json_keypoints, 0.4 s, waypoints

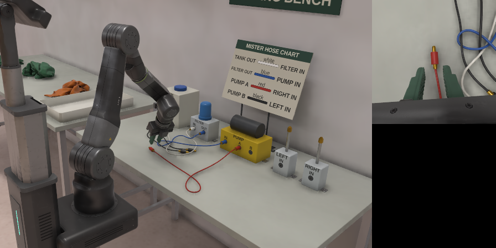R 465 158 68, 8 49 -87, 99 -16 0, 28. Base. Camera -522 -1098 774, 64 68 -36, 74 -67 3
{"arm": {"points": [456.0, 98.7, 172.0, 441.4, 161.4, 67.9, 489.1, 153.6, 67.8]}, "base": [0.0, 0.0, 0.000]}

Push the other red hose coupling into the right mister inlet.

{"arm": {"points": [462.0, 126.5, 121.1, 448.2, 190.2, 17.5, 495.8, 182.3, 17.5]}, "base": [-0.1, 0.0, 0.000]}
